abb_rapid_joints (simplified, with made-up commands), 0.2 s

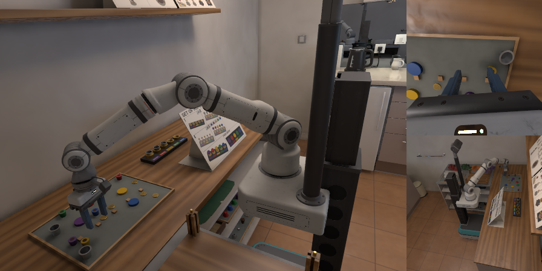R joints -50 53 64 0 63 44, 505 526 85, 0 0 -100, -11 99 0, 52. Torso joints 484. Base. Camera -134 900 625, 47 -79 -40, -87 -48 -8
MoveAbsJ [-49.8,53.4,63.7,0.0,63.3,43.6], v10, fine, tool0;
g_MoveTo 52.0;
Set_torso [484.1];
Set_base [0.0,0.0,0.0];

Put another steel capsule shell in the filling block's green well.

MoveAbsJ [-53.3,59.0,53.1,0.2,68.0,46.9], v300, fine, tool0;
